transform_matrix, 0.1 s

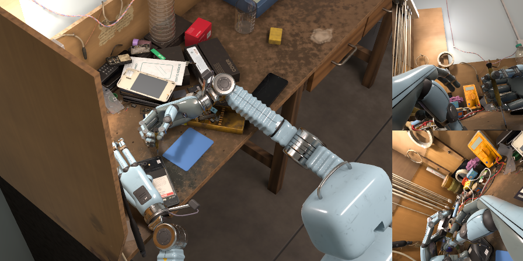R 784 -1 860, -53 84 9, 79 53 -30, 4, tips 17 76 127, 24 94 124, 7 100 128, -11 108 123, -28 111 106. L 791 80 822, 59 -55 -59, -73 -6 -68, 108, tips 15 -30 126, 25 -155 128, 6 -155 127, -9 -63 72, -21 -61 62. Camera 79 683 2145, 39 -47 -79, -77 -64 0
right matrix: 0.305 0.792 -0.529 0.784 0.087 0.531 0.843 -0.001 0.948 -0.303 0.093 0.860; gripper: 0.004; thumb: 0.017 0.076 0.127; index: 0.024 0.094 0.124; middle: 0.007 0.100 0.128; ring: -0.011 0.108 0.123; little: -0.028 0.111 0.106
left matrix: -0.335 -0.734 0.591 0.791 -0.836 -0.057 -0.545 0.080 0.434 -0.676 -0.595 0.822; gripper: 0.108; thumb: 0.015 -0.030 0.126; index: 0.025 -0.155 0.128; middle: 0.006 -0.155 0.127; ring: -0.009 -0.063 0.072; little: -0.021 -0.061 0.062

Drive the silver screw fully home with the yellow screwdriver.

right matrix: 0.306 0.793 -0.527 0.785 0.087 0.528 0.845 -0.002 0.948 -0.304 0.093 0.859; gripper: 0.000; thumb: 0.019 0.083 0.125; index: 0.023 0.086 0.121; middle: 0.008 0.100 0.127
left matrix: -0.336 -0.733 0.592 0.791 -0.837 -0.057 -0.545 0.079 0.433 -0.678 -0.594 0.821; thumb: 0.014 -0.029 0.126; ring: -0.010 -0.063 0.071; little: -0.020 -0.061 0.062
